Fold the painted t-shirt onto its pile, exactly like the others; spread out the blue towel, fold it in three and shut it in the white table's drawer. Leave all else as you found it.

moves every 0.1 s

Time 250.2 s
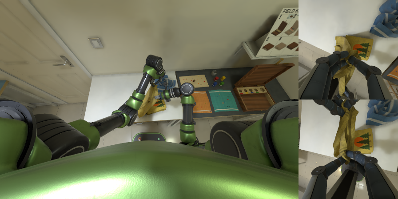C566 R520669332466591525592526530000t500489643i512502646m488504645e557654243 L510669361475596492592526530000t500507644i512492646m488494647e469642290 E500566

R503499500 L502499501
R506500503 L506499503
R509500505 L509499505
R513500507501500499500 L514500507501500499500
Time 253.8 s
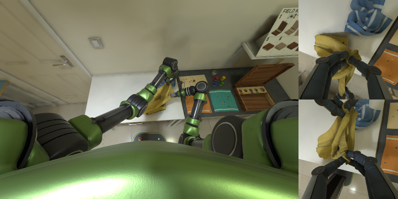C566 R552682343474591531594516531000t500489643i512502646m488504645e557655252 L543682373485599495594516531000t500507644i512492646m488494647e484630301 E500566

R519506505503500497500 L519506505501500496500
R517505504503500497500 L517505504501500497500
R512504502 L512503502501500497500
R508502501502500498500 L508502501
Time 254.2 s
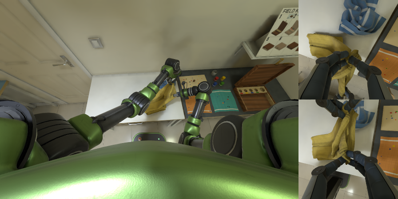C566 R559684345477591534594512531000t500489643i512502646m488504645e558655253 L549684375489599496594512531000t500507644i512492646m488494647e486627302 E500566

L504500500
hold
R500499499
hold
hold
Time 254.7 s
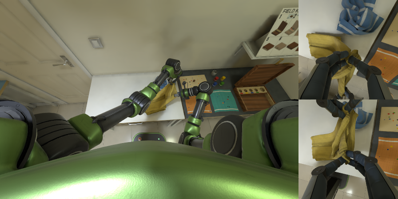C566 R560684346478591535594510531000t500489643i512502646m488504645e558655253 L551684376490599497594511531000t500507644i512492646m488494647e487626303 E500566

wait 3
R499500498 L499500499
R500501498 L500501499
R501502498501500499500 L501502498500500499500
R501503498 L501503498501500498500
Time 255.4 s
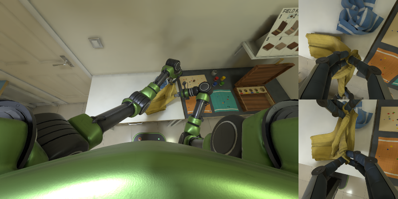C566 R561685346479591536594510531000t500489643i512502646m488504645e558655253 L551685376490599497595510531000t500507644i512492646m488494647e487626303 E500566

R501506497501500498500 L501506497
R501508497501500497500 L500508496501500497500
R499512496500500496500 L499512496501500496500
R497515496500500495500 L496515496502500495500
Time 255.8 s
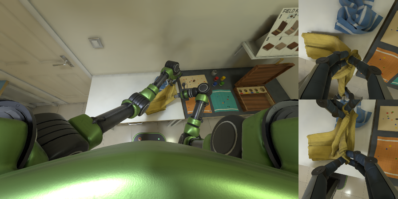C566 R561688345481591536595507531000t500489643i512502646m488504645e557655251 L551688375493600498595507531000t500507644i512492646m488494647e486628302 E500566

R493518496499500494500 L493518496502500495500
R490520496498500494500 L490520495502500495500
R488520495498500493500 L488520495502500495500
R486519495498500493500 L486520495502500495500
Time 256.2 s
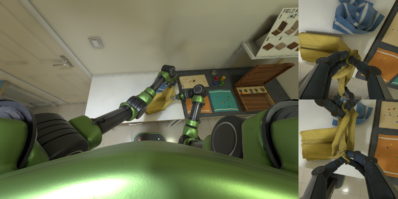C566 R559694344488593534595501531000t500489643i512502646m488504645e556655249 L549695374499600500595501531000t500507644i512493646m488494647e482632299 E500566

R485515495499500493500 L485515495502500494500
R484510494499500492500 L484511494502500493500
R482506493500500491500 L482506493503500492500
R480503493501501490500 L480503492503500491500
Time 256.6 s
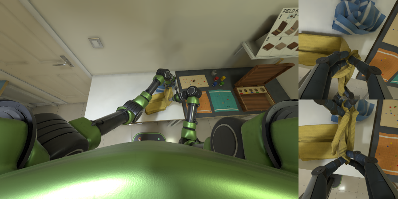C566 R554698343496594534595493531000t500489643i512502646m488504645e555654246 L544698372506600502595493531000t500507644i512493646m488494647e477637294 E500566

R478501492501501490500 L477501492503500490500
R476500491501500489500 L475500491503500490500
R475500491501500489500 L475501491503500489500
R474501491501500489500t500522489 L474501491503500489500
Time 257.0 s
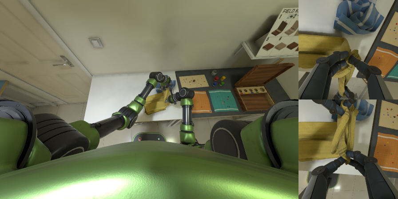C566 R547699340507594534593481531000t500489643i512502646m488504645e556654241 L538699370517598506593482531000t500507644i512493646m488494647e469644287 E500566

R475503491501501489500 L474503492503500489500
R475504492501501489500 L475505492503500490500
R475508492501501489500 L475508492503500490500
R474510492501501490500 L475511492503500490500
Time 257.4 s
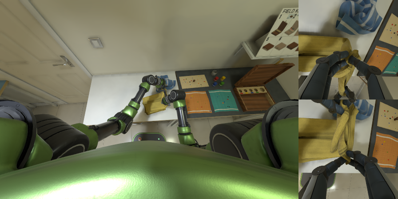C566 R540700338519592535591470529000t500490643i512503646m488504646e558654239 L530700368528596509591470530000t500507644i512493646m488494647e462648281 E500566

R474513491501500490500 L474513492503500489500
R475515491501500490500 L474515491503500489500
R475516491501500489500 L475515492503500489500
R476516492502501489500 L476516492503500490500i500518491
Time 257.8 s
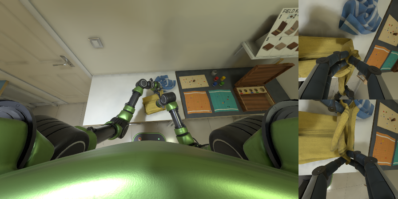C566 R532705336530588536587459529000t500490643i512503646m488504646e561654240 L523705365539591512587459529000t500507644i512493646m488495647e456651274 E500566

R476516492502501490500 L476517492502500490500
R477517492502501490500 L477517492502501490500
R477517492501501491500 L477518492502501490500
R477517493501501491500 L478518492503501490500
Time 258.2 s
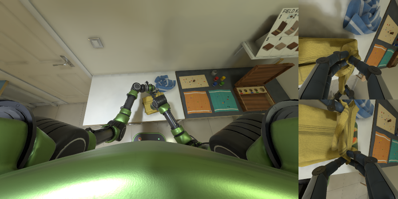C566 R525710334540584537582449527000t500490643i512503646m488504646e561654243 L516710363549586513582449527000t500507644i512493646m488495647e452652270 E500566

R478517493502501491500t500521489 L478518493503500491500
R479518493502501490500 L479517493503500491500
R480517493502500491500 L481516494502500491500
R482516493501500492500 L482515494502500492500
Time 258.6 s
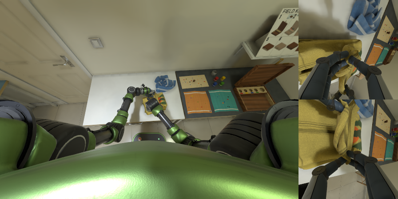C566 R519716332549578538576440525000t500490643i512503646m488504646e560654247 L509716361557580516576441525000t500507644i512493646m488495647e450653268 E500566

R483514494501500493500 L483515494501501493500
R484513495501501494500 L484514494501501494500
R485513495501501494500 L485513495501501494500
R486512495501501495500 L487512495501501494500
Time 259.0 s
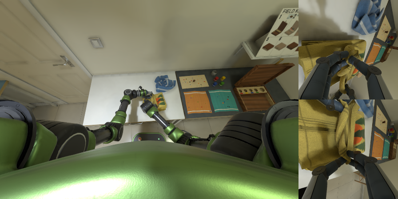C566 R514720330555574539572434524000t500490643i512503646m488504646e556655251 L505720360563576516572435524000t500507644i512493646m488495647e449653269 E500566

R489510495501500495500 L489510496501500495500
R491508496501500496500 L491508497501500496500
R494506497 L494505498501500497500
R496504498 L496503498
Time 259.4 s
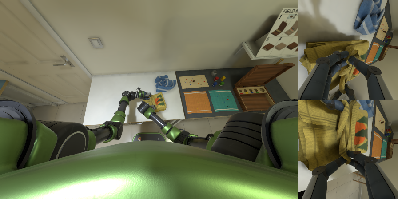C566 R512723329558571539569431523000t500490643i512503646m488504646e554654254 L502723359567573517569431523000t500507644i512493646m488495647e448652270 E500566

R498502499500500499500
L499501499
hold
hold
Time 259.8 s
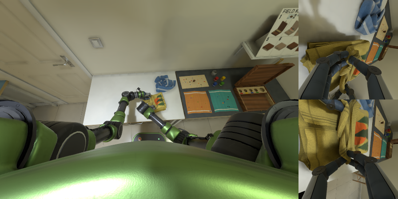C566 R511724330559571539568431523000t500490643i512503646m488504646e553654254 L501724359567572517569431523000t500507644i512493646m488495647e448652271 E500566

hold
hold
hold
L501499499
R501499499
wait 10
Rt500515493i500487493m500488493 Lt500482489i500512493m500515491
Rt500501499i500504498m500503498 Lt500499497i500498498m500499497
Rt500488502i500518500m500517500 Lt500515501i500486501m500485500
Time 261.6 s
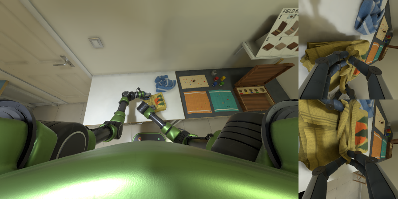C566 R511723330559571539568431523000t500490643i512506646m488507645e553654254 L502724359567572517569431523000t500507643i512491645m488493646e448652271 E500566

Rt500485503i500521501m500519501 Lt500519502i500483502m500482501
Rt500483503i500520501m500519501 Lt500520502i500484502m500481501
Rt500491502i500510501m500509501 Lt500509501i500492501m500491500
Rt500498500i500503500m500503500 Lt500502500i500498500m500497500
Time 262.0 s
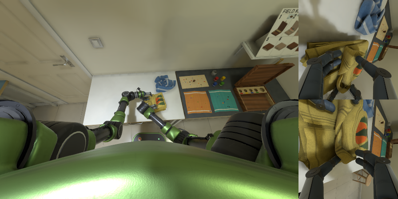C566 R511723329559571539568431523034t500474646i512525647m488525646e553654254 L502723359567572517569431523034t500526645i512476647m488475647e448652271 E500566

Ri500499500m500499500 Lm500501500
Lt500498500i500502500
Rm500500501 Lt500495499i500505499m500504499
Rt500504499i500498499m500498499 Lt500494499i500506499m500505499
R500499499t500507498i500495499m500495499 L500499499t500496499i500504499m500504499
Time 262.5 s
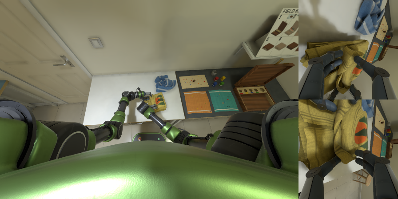C566 R511723329559571539568431523031t500476645i512524646m488524646e553654254 L502723359567572517569431523024t500521645i512480646m488479646e448652271 E500566

R499499498
R499498498t500503499m500497499 L499498498i500501500m500501500
R498497498t500498500i500501500m500501500 L498497498t500502501i500498501m500498501
R498497498t500491502i500507501m500507501 L498496498t500508501i500492501m500493501
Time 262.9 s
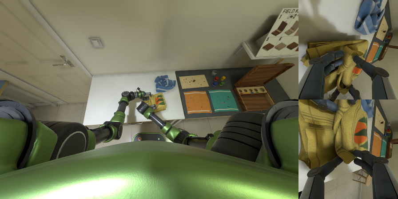C566 R511723329559571539568431523024t500479644i512521646m488521646e553654254 L501723359567572517569431523024t500521645i512480646m488479646e448652270 E500566

R495495498500500501500t500487502i500512501m500512501 L495495498t500513501i500487501m500488501
R493494497t500488502i500511501m500511501 L493493497500500501500t500512500i500488500m500489500
R489491496500500502500t500492500 L489491496m500492500
R487489495i500504500 L487489495500500502500
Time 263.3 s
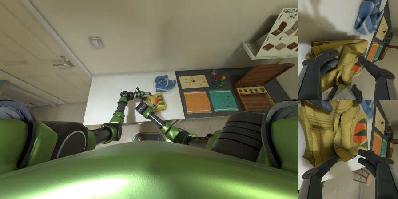C566 R509721328558572539569432523048t500467646i512532647m488532647e553654254 L499721358566573517569432523048t500534645i512468647m488468647e447653268 E500566

R487487495500500502500 L487487494t500501500
R489486495499500502500 L489486495499500502500
R494485497498500506500 L494484497497500506500
R498484498496500512500 L498484498495501512500
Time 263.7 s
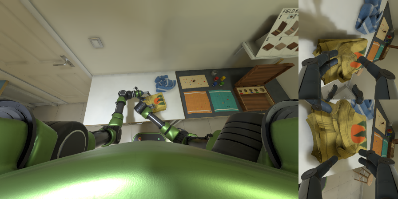C566 R505717327555574538572435524050t500466645i512533647m488533647e552654255 L496717357563576515572435524050t500534645i512467646m488467647e447653265 E500566

R503483500494500518500 L503482500494501518500
R506481501493500521500 L506480501493501521500
R507480501493500523500 L507480501492500523500
R508481501493500523500 L508481502492500523500
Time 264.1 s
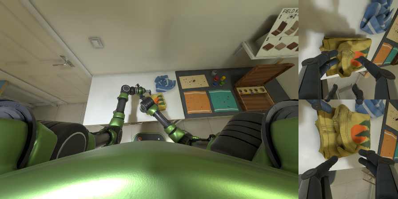C566 R506712328537587532584454528050t500466645i512533647m488533647e557655251 L496712357545589508585455528050t500534645i512467646m488467647e448654263 E500566

R508486501493500523500 L508485502492500523500
R508490502493500523500 L508489503492500522500
R509494502493500522500 L509493503493500522500
R509496503493500521500 L509496503493499521500
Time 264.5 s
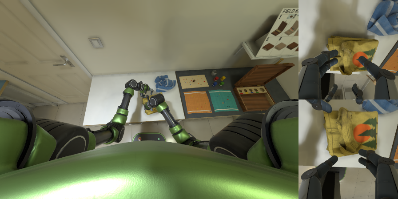C566 R508709328514596524593479531050t500466645i512533647m488533647e560654246 L498709358522598500593479530050t500534645i512467646m488467647e450653268 E500566

R511498503493500519500 L510497503494500520500
R511499503493500519500 L511499503493500519500
R512500504493500519500 L512500503493500519500
R513500504493501519500 L513499503493500519500
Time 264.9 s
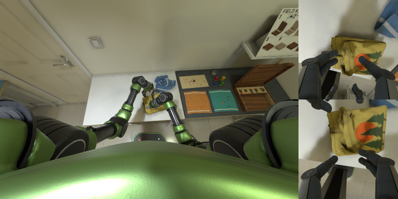C566 R511709329493598516595501532050t500466645i512533647m488533647e559654244 L501709359501600492595501531050t500534645i512467646m488467647e455651275 E500566

R514500504494501519500 L514499503493500519500
R514499504494500518500 L515499504494500519500
R513499503495500517500 L514499504495500517500
R511499503495500514500 L512499503495500514500
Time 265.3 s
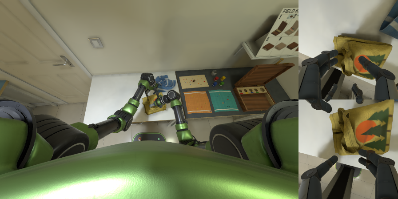C566 R514709330476596511593520531050t500466645i512533647m488533647e558654244 L505709360483598486593520531050t500534645i512467646m488467647e462647284 E500566

R509500502496500511500 L509499502496500511500
R506500501497500507500 L506499501497500507500
R503499500499500504500 L503499500499500504500
R501499500 L501499499500500502500
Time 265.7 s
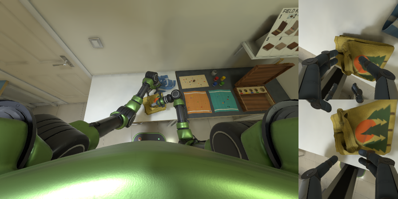C566 R516709331466594507590531530050t500466645i512533647m488533647e557654246 L507709361474595482590531530050t500534645i512467646m488467647e466644288 E500566

hold
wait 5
L499499499
hold
hold
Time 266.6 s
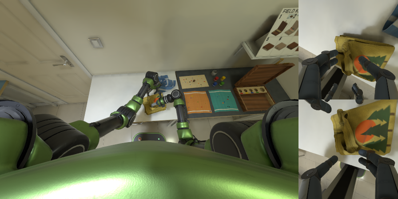C566 R517709331466594507590531530050t500466645i512533647m488533647e557655246 L507709361473595482590531530050t500534645i512467646m488467647e466644289 E500566

R499500499t500493500i500507500m500507500 L499500499t500507500i500493500m500493500
R499500500499500500500t500486500i500514500m500515500 L498500499499500500500t500515500i500485500m500485500
R499501500499500501500 L498501498498499500500
R499501501t500491500i500509500 L497502497497499500500t500509500
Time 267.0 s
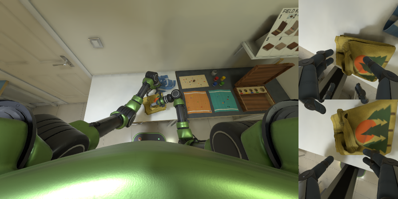C566 R516709331466594507590531530072t500455645i512543647m488544647e557655247 L507709361473595481590531530072t500546645i512456647m488456647e466644289 E500566

R499503502499500501500 L497504496496498500500
R499504503499500501500 L496505496495498500500
R500506502498499502500 L496505496494498500500
R500507502 L495506496494498500500
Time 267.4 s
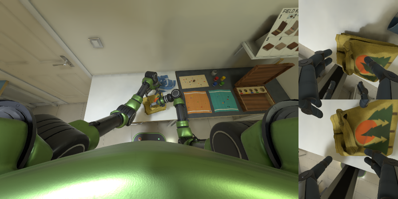C566 R516710332464593505590533530079t500451645i512547647m488547647e557655249 L506711359474593475589533530079t500549645i512453646m488452647e467643290 E500566

R500508502498499502500 L495507496494498500500
R499508501 L495509495494498500500
R499509501498500501500 L495509496494498500500
R499510499 L495510497495498500500
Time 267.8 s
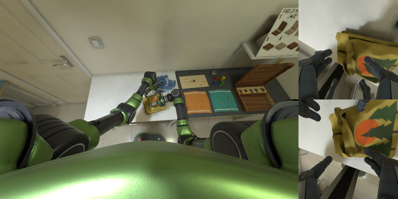C566 R516713333462593503589535529079t500451645i512547647m488547647e557655251 L504713358474591468589535529079t500549645i512453646m488452647e467642293 E500566

R498512499499500501500 L494511497
R497515498 L494513497
R496515498 L494514497
R494514497 L494513497
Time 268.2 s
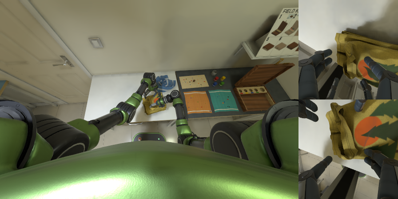C566 R515718333462592502589536529079t500451645i512547647m488547647e557655252 L502718358474591466589536529079t500549645i512453646m488452647e467641294 E500566

R493510497 L493510497
R491506496 L491506496
R488503495 L489503496
R485501494 L487501496
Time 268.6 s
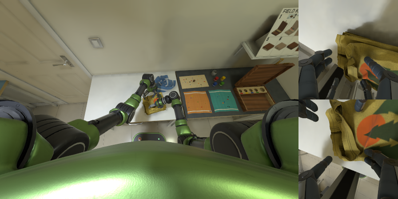C566 R513720332462592502589536529079t500451645i512547647m488548647e557655252 L500720357474591466589536529079t500549645i512453646m488452647e465642293 E500566

R483500493 L486501495
R482500493 L485500495
R482501492 L485501495
R483501492 L485501496
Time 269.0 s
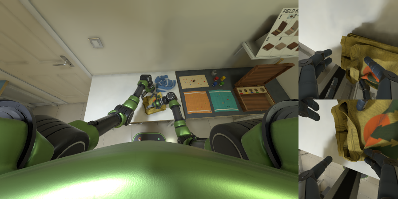C566 R507720330462592502589536529079t500451645i512547647m488548647e557655251 L495720356475591466589536530079t500549645i512453646m488452647e463643291 E500566

R483501491 L485501497
R483502492 L485501496
R483502492 L485501496
R483503492 L485501496
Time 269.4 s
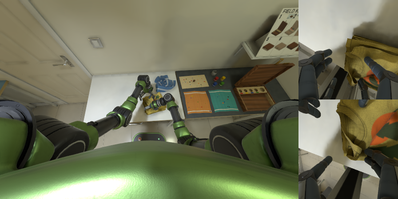C566 R502721327462592502589536529079t500451645i512547647m488548647e557655249 L491721355475591466589536530079t500549645i512453646m488452647e461645289 E500566

R483503491 L484502497
R483503491 L484503497
R483503492 L484504497
R483504492 L485504497
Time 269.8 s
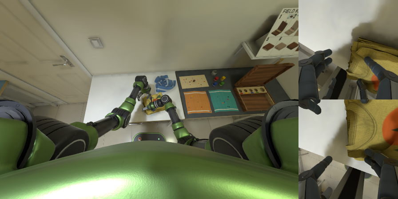C566 R497722325462592502589536529079t500451645i512547647m488548647e557655249 L486722354475591466589536530079t500549645i512453646m488452647e459646287 E500566

R484504492 L485503497
R485503492 L486503497
R486503493 L486503497
R486503494 L487503497
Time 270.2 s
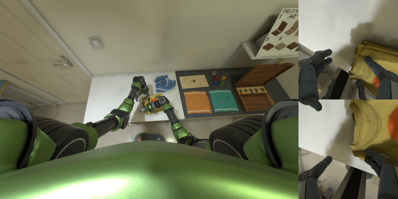C566 R492723323462592502589536529079t500451645i512547647m488548647e557655249 L482723353475591466589536530079t500549645i512453646m488452647e457647286 E500566

R487503494 L487502497
R488502495 L488502497
R489501495 L490501497
R491501496 L492501497
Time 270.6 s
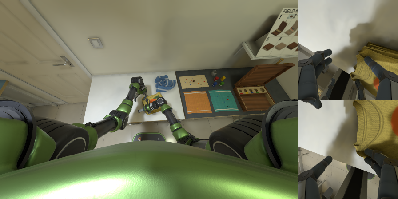C566 R488724322462592502589536529079t500451645i512547647m488548647e557655249 L478724353475591466589536530079t500549645i512453646m488452647e456647285 E500566

R494500497 L494501497
R496500498 Lt500499500
L497500498
hold
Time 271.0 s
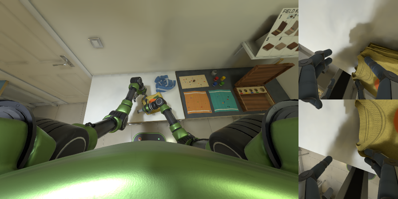C566 R487724321462592502589536529079t500451645i512547647m488548647e557655249 L477724352475591466589536530079t500549645i512453646m488452647e455648284 E500566

hold
hold
Ri500501499
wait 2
R500498499 L500498499
R500496499 L500496499t500499501
